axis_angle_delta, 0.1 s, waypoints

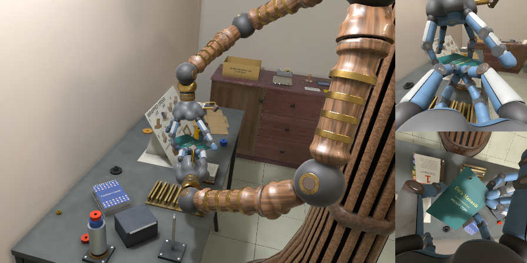R 531 -58 232, -14 11 -98, 55 83 2, 104, tips 0 -61 179, 146 0 158, 0 62 179, -146 0 157. L 500 14 227, 25 -97 0, -68 -18 71, 3, tips 0 11 177, 11 0 177, -1 -12 177, -12 0 177. Base. Camera 263 1052 878, 19 -87 -46, -97 -25 7

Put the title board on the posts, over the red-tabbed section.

right position: 0.0 0.0 0.0; gripper: 8.7; thumb: 0.0 0.4 -0.1; index: -0.1 0.0 0.1; middle: 0.0 -0.4 -0.1; ring: 0.1 0.0 0.0
left position: 0.0 0.0 0.0; rotation: 0.21 -0.79 -0.58 0.7; gripper: 0.0; thumb: 0.0 -1.8 -1.2; index: -2.7 0.0 -1.9; middle: 0.5 2.5 -1.8; ring: 2.5 0.7 -1.8
base: 0.0 0.0 0.0
